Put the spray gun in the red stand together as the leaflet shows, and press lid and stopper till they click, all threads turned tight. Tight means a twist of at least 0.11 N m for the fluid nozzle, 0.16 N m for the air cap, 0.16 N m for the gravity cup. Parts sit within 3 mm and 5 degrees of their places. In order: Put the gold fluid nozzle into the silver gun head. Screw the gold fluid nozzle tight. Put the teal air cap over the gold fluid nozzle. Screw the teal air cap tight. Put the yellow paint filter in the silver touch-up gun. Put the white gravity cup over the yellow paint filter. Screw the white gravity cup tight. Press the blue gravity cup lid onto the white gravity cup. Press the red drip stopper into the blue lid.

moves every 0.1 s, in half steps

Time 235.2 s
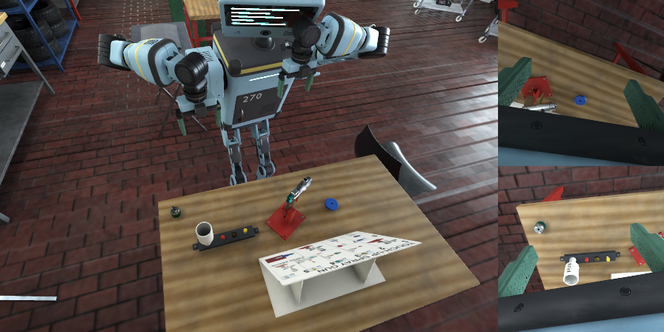C551 R469636402501600499591500540110e401591440 L552628447500600500591500542110e622591474

hold
B500499500
B501497501
B501493501
B502489502
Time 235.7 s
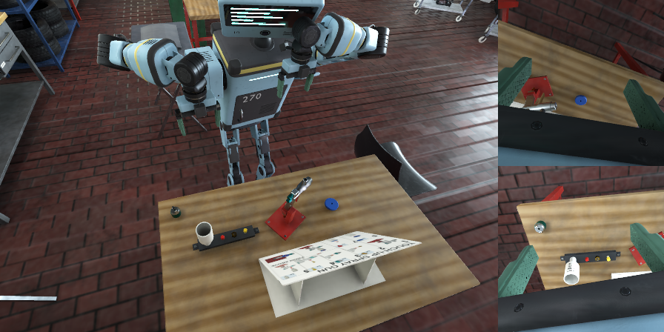C551 R468636402500600499591500541110e400591439 L551628446500600500591500542110e621591474

B502486503
B503483504
B503480504
B504477504
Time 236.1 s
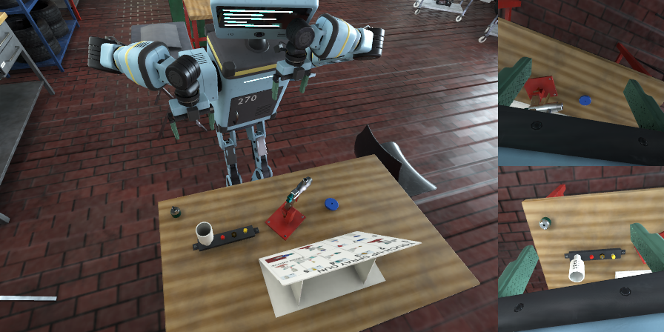C551 R463636397500600499591500542110e395591433 L546628443500600500590500543110e615591471

B504474505
B505472506
B505470506
B505468507
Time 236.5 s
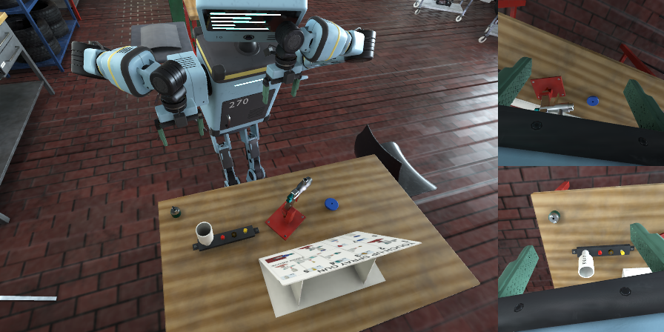C551 R454636389500600499590500543110e386591425 L537628436500600500590500544110e605591466

B506466507
B506464507
B506463507
B506462508
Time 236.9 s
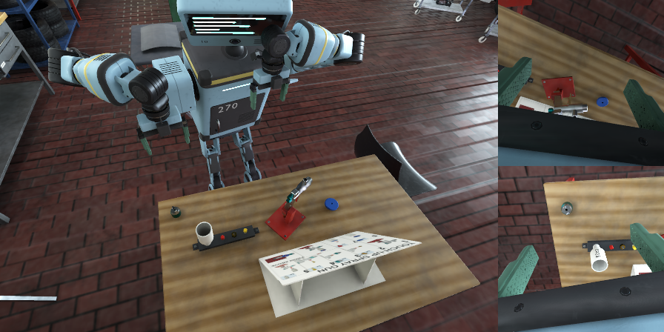C551 R445636381500600499589500545110e375591413 L527628429500600500589500546110e593591459

B507461508
B507461508
B506461508
B506461508
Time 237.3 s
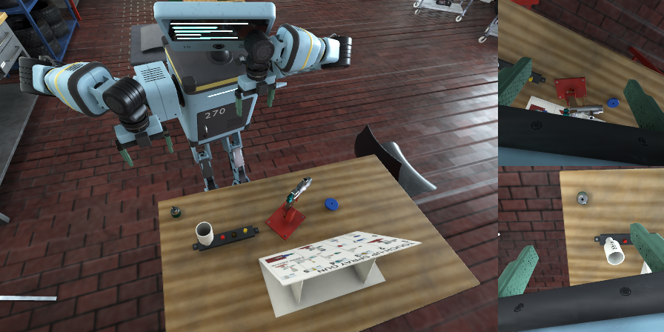C551 R433636368501600499588500547110e363591400 L513628419500600500587500549110e580591451

B506462508
B506464507
B506465507
B506466507
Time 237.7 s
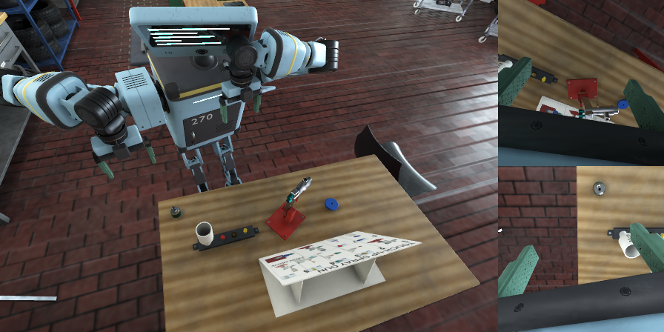C551 R423636357501600499587500549110e352591388 L501628410500600500586500550110e568591444

B506467507
B505469506
B505472506
B504475505
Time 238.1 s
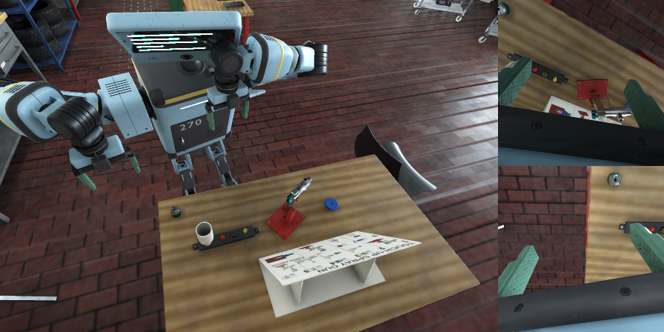C551 R414636347501600499586500551110e343591377 L492628402500600500585500552110e558591437

B504478505
B503481504
B503483503
B502486502
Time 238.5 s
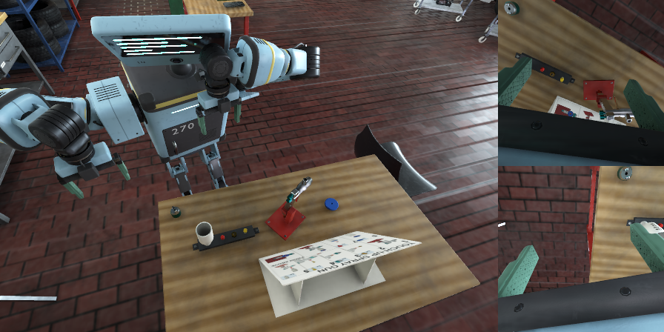C551 R410636342501600499585500552110e338591370 L487628397500600500585500553110e552591433

B501490502
B501494502
B501497501
hold
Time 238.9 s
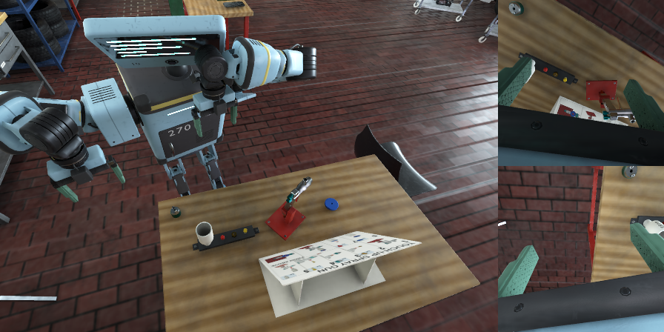C551 R407636339501600499585500552110e336591367 L484628395500600500584500554110e549591431

hold
hold
L504520486500488500460
L508542470500472500460
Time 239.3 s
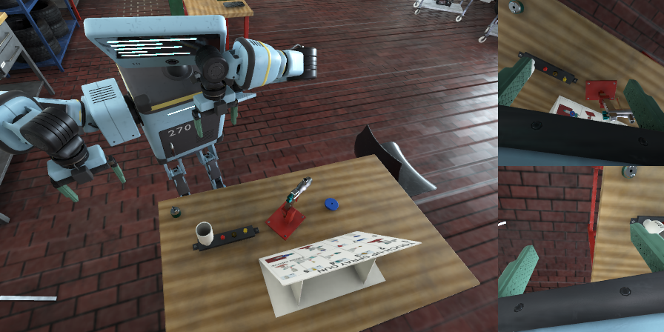C551 R407636339501600499585500552110e336591367 L484630394500600500582500557110e550592431

L513564453500458500460
L516578443500446500460
L518588436500440500460
L519590434498436501466e496528478
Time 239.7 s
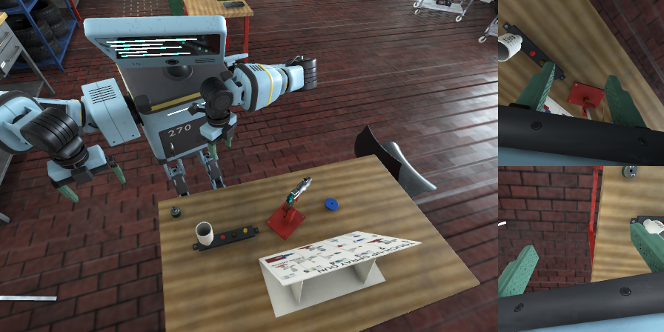C551 R407636339501600499585500552110e336591367 L488646382500600501556499583053e550598426

L519592434498436501500e494528477
L519592434498436501500
L517592435500436500500
L517592433500436500500
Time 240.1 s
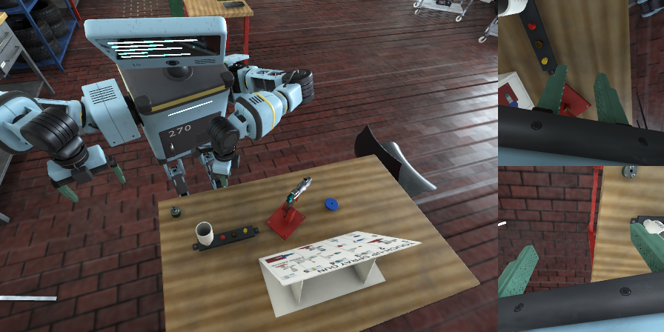C551 R407636339501600499585500552110e336591367 L492666368500600501510499599033e548606420

L519592432498436501500
L519592432498434501500
L519592434498436501500
L517592435497436499500
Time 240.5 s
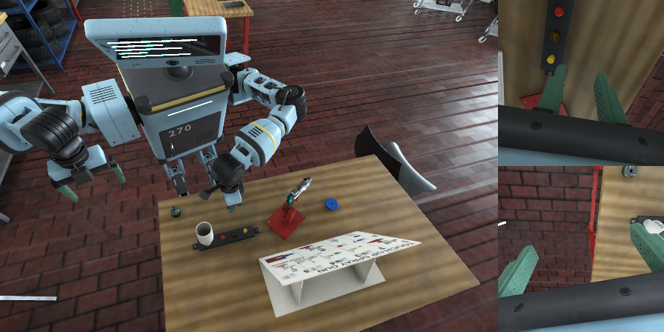C551 R407636339501600499585500552110e336591367 L496687353500600501462499593033e543617412

L517590439497440499500
L514584449498446501500e465548474
L508568468498462501500
L503548484498478501500
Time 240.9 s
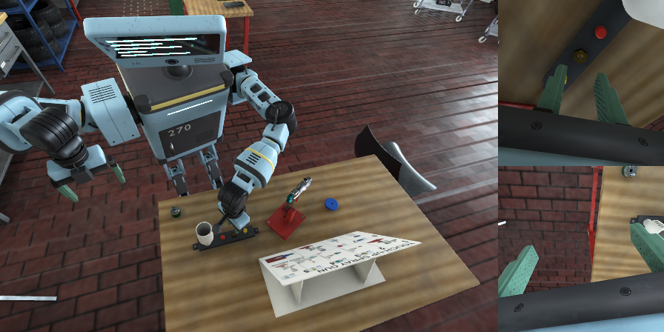C551 R407636339501600499585500552110e336591367 L499703343500600500432500573033e536627407

L499528496
L499506498
hold
L500500500
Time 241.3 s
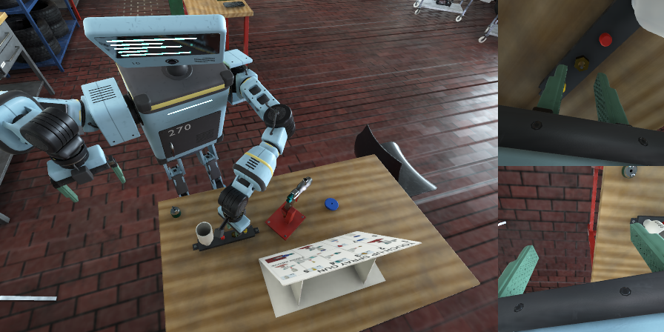C551 R407636339501600499585500552110e336591367 L499708343500600500428500569033e536630406

L500502500
L500512500
L500524500
L498534501
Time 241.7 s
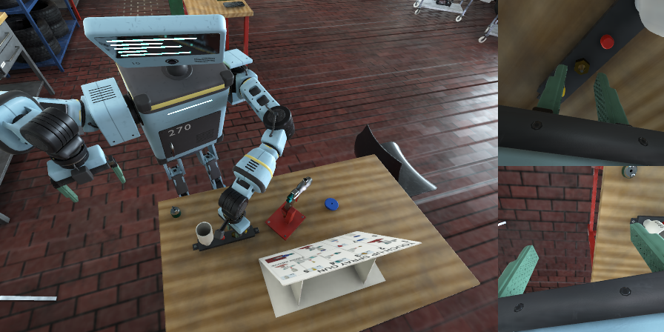C551 R407636339501600499585500552110e336591367 L499711342500600500428500569033e535631406

L499538503
L501534502500498500500
L502524499
L500514500
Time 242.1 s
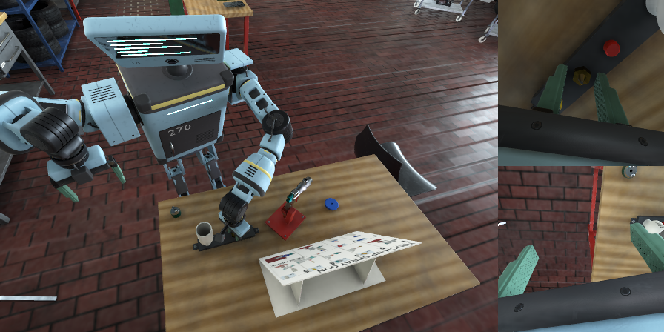C551 R407636339501600499585500552110e336591367 L499718343500600500427500568033e535635406

hold
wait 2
L500500500500500500467
hold
hold
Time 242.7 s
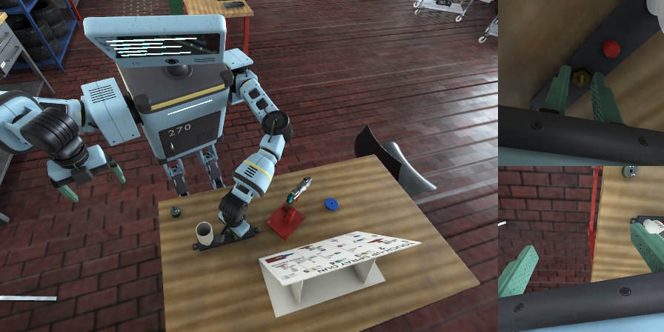C551 R407636339501600499585500552110e336591367 L499718343500600500427500568019e534636406

hold
hold
hold
L500484500500498500500
L500456500498492501500
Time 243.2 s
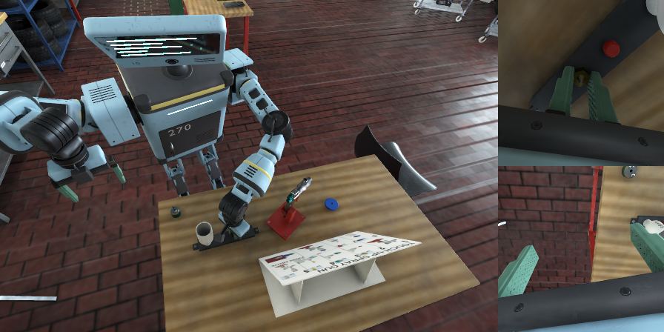C551 R407636339501600499585500552110e336591367 L498717343500600500427500568018e535635406

L508428510493474509500
L517408526487450517500
L529398541486432526500
L535394551486424532500e598434593
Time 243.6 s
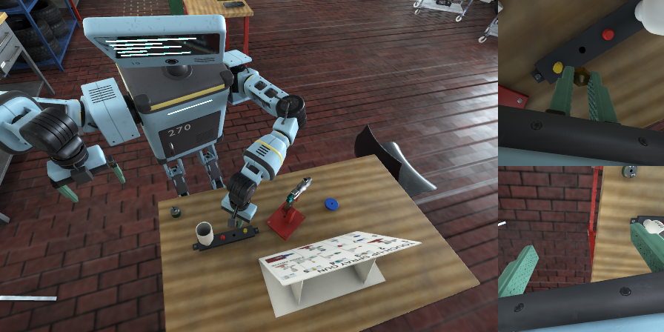C551 R407636339501600499585500552110e336591367 L502699347491599489409496541018e548623415

L539396558488422538500e595442607
L539398558491424541500
L541396558494426544500
L542398559499428547500
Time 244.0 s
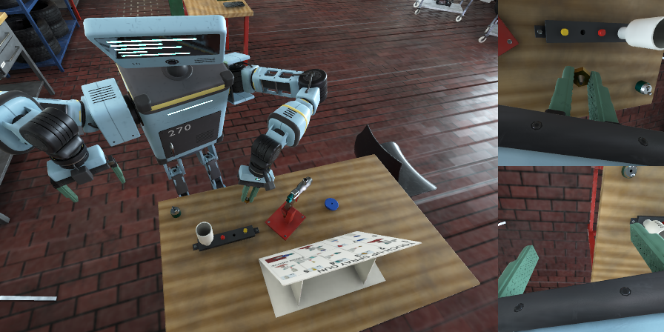C551 R407636339501600499585500552110e336591367 L511676360473592471406468486018e567613440

L542400559503430552500
L542396559505432556500
L544396559507434557500e532500627
L545400561510438560500e520502622
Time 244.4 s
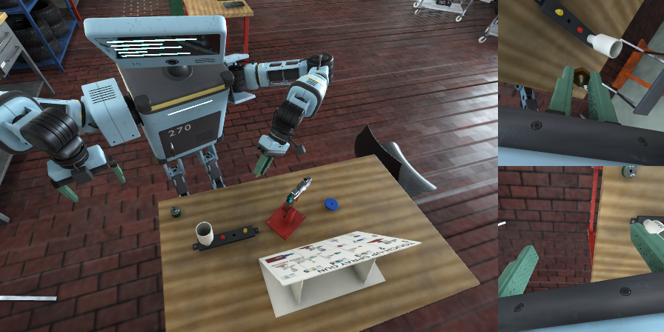C551 R407636339501600499585500552110e336591367 L520654373458579455444439444018e577612467

L555410561512442564500
L571428564514446565500
L587470561517450568500
L595516547518454570500
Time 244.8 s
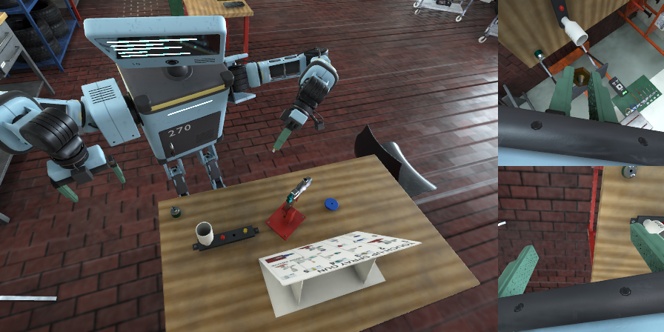C551 R407636339501600499585500552110e336591367 L535639386446561442504433426018e578620493

L596554532521456573500
L588574522524462574500
L584582515525466576500
L584586515526470575500
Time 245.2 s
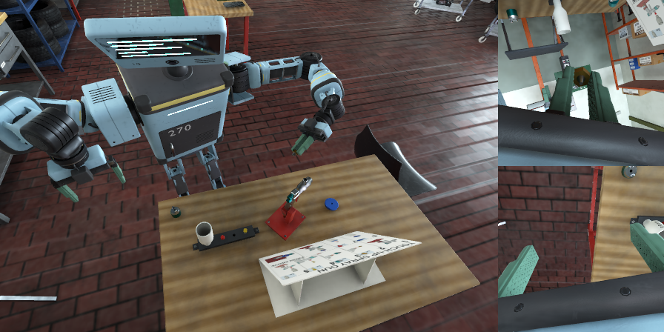C551 R407636339501600499585500552110e336591367 L554654392436538433557465426018e577631505

L584586515527474577500
L582586516527480577500
L579584513527486577500e511524454
L574582510528490575500
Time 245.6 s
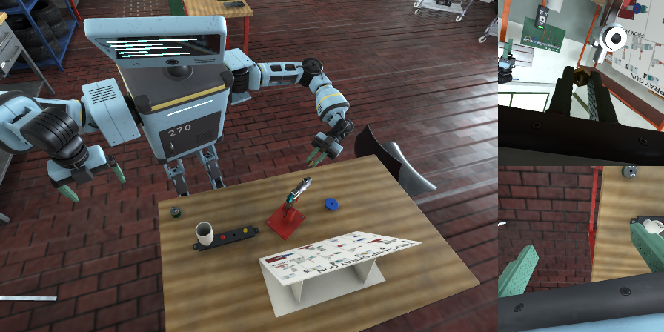C551 R407636339501600499585500552110e336591367 L572673396432514428573520434018e578637500

L552564499521494560500
L516542484513498538500
L495516479507500519500
L492504488
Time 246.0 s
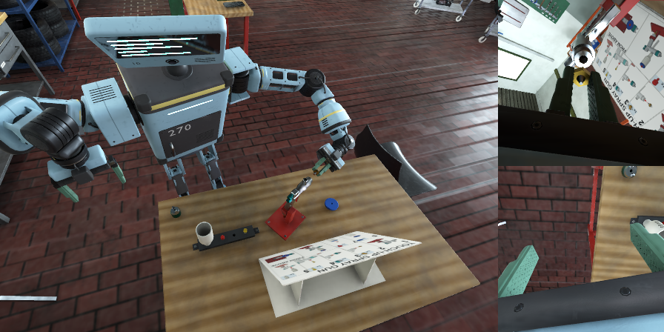C551 R407636339501600499585500552110e336591367 L578682394431500427563549440018e579643490

hold
L500500500500500500500
hold
L494502494
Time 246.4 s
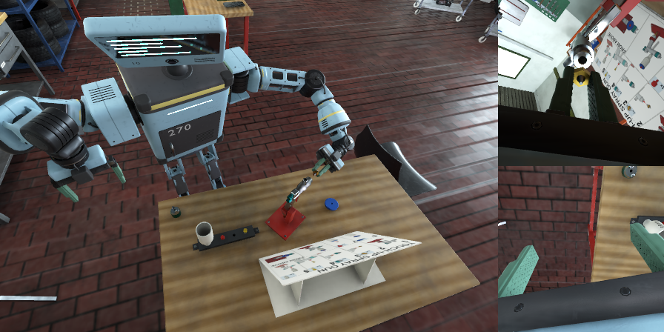C551 R407636339501600499585500552110e336591367 L578683394432500427563550441018e579643490

L486504486
L481504481
L483504481
L486502486
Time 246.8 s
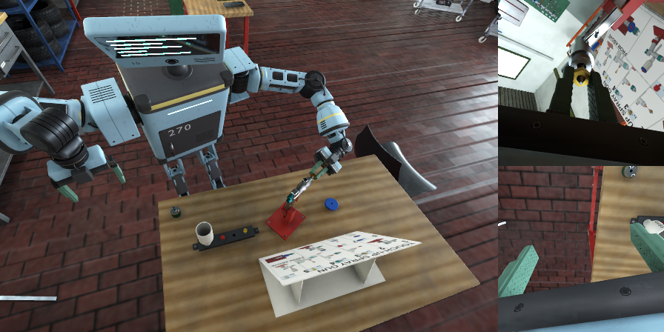C551 R407636339501600499585500552110e336591367 L575683391431500427563550440018e580644488

L490500491
L493500492
L493500492
L493500492
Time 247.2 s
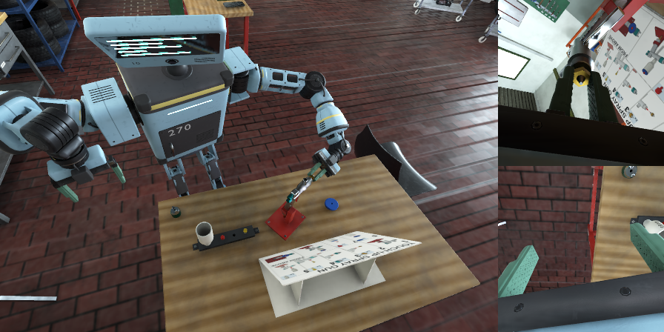C551 R407636339501600499585500552110e336591367 L573683388431500427563550441018e580644487

L494500494
L494500496
hold
hold
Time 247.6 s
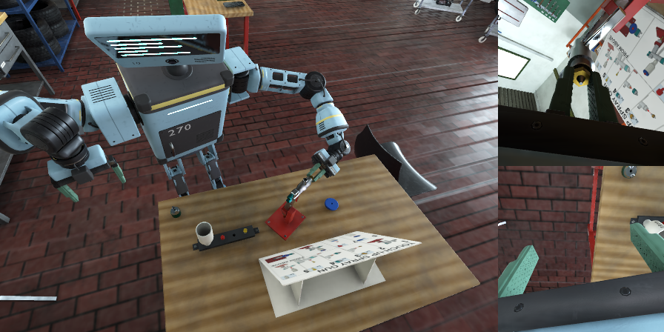C551 R407636339501600499585500552110e336591367 L572683388431500427563550440018e580644487

hold
L497500497467498465500
L497500497435498430500e499506504
L497498497422500417500
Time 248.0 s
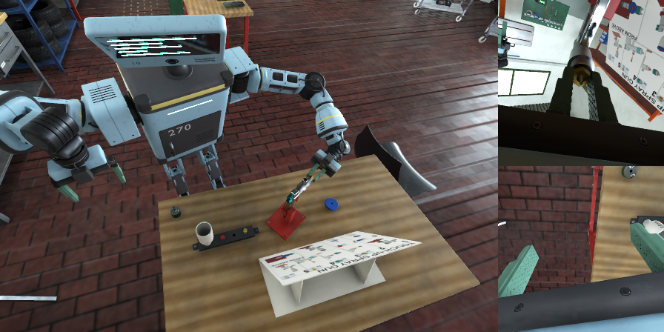C551 R407636339501600499585500552110e336591367 L572683388432500427573507432018e579645487

L497498497422500415500
L497498497421498413500
L497498497419498414500
L497498497419500414500e499508503
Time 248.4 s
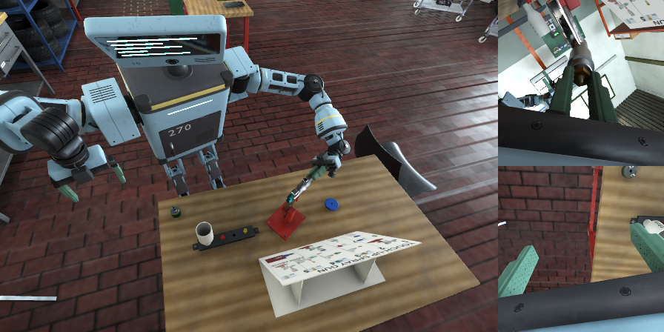C551 R407636339501600499585500552110e336591367 L572683387432500427551428452018e579648489

L497498499421500413500
L497498499419498414500
L497498499420498416500
L497498499421500413500
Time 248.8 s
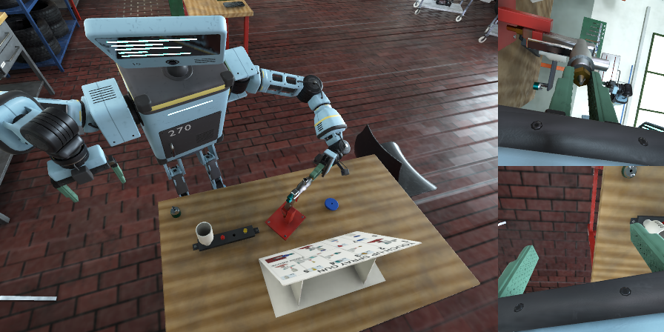C551 R407636339501600499585500552110e336591367 L572683387432500427493401507018e578650490

L497498499421500413500e499508503
L497498499420500416500
L499498498419500414500
L499498498419498414500
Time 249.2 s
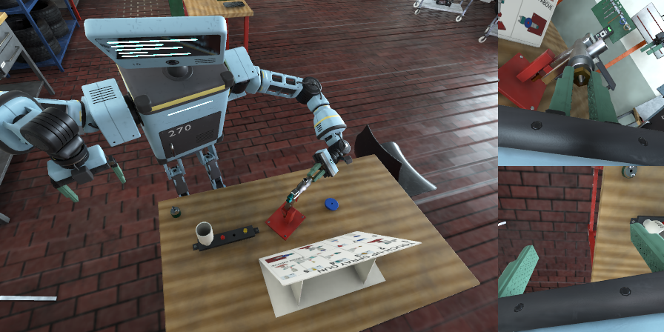C551 R407636339501600499585500552110e336591367 L572683387431500427440444557018e578653491

L499498498419498414500e497510503
L500498500422498415500
L500498500422498415500
L500498500420500416500
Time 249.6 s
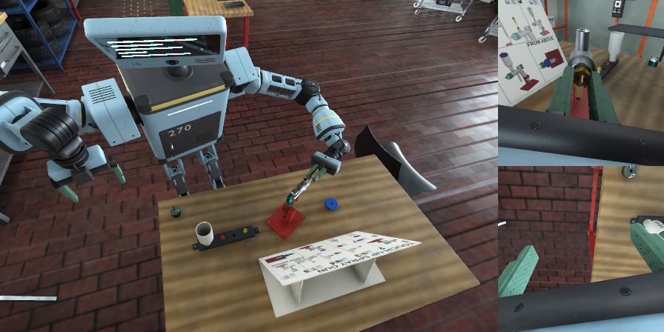C551 R407636339501600499585500552110e336591367 L572684387432500427430527566018e577656492

L500498500426500422500
L500498500453498451500e498504501
hold
hold
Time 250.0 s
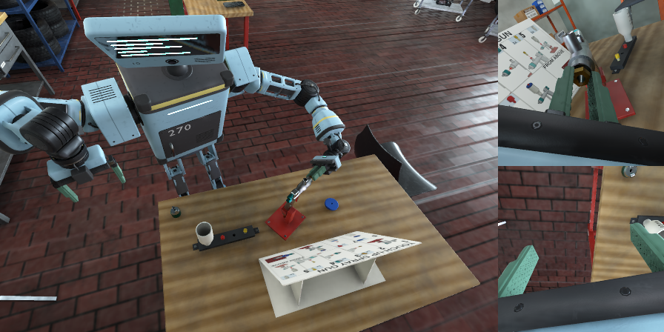C551 R407636339501600499585500552110e336591367 L572684387432500427444563553018e576657492

L500498500500500500500
hold
hold
L500498500500500500512
hold
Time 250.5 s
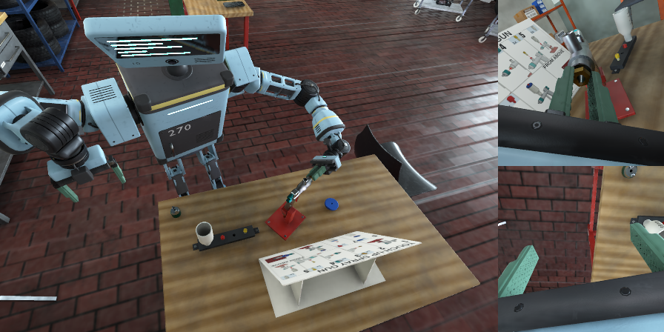C551 R407636339501600499585500552110e336591367 L572683387432500427444564553021e576657492

L500500500
hold
L500502500506500506500
L500502500534500537500
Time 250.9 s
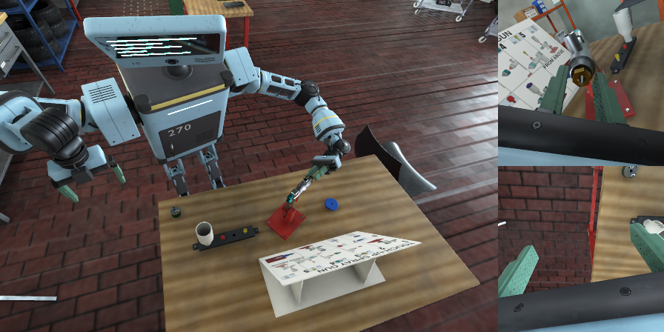C551 R407636339501600499585500552110e336591367 L572683387432500427443561554030e576657492

L500500500562500567500
L500500500575500582500
L500500500578500585500
L500502500578502585500e505482496
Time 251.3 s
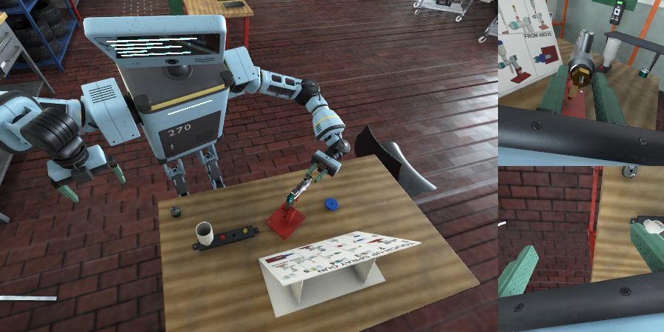C551 R407636339501600499585500552110e336591367 L572683387432500427427489568030e577655492

L500500500578502585500
L500500500578500585500
L500500500580500584500
L500500500578500585500
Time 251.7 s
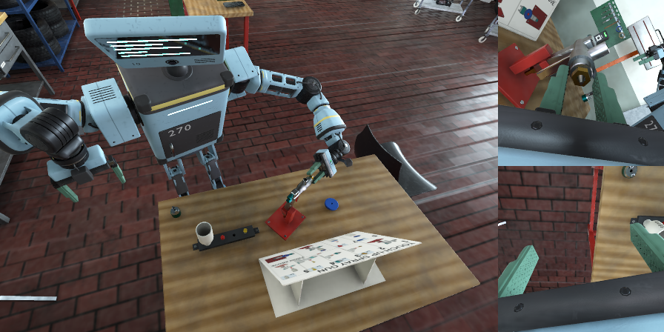C551 R407636339501600499585500552110e336591367 L572684387432500427459417538030e578652491

L500498500578500585500e504482494
L500502500578502585500
L502500499578502585500
L500502500578502585500
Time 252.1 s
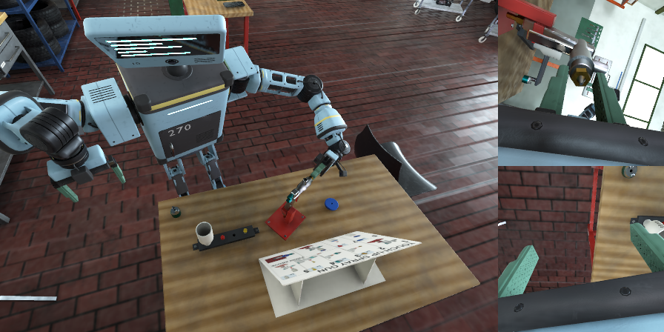C551 R407636339501600499585500552110e336591367 L572684387432500427521404481030e579650489

L500498500578500583500
L500498500578500585500e504482494
L500500500578502585500
L500500500578502585500
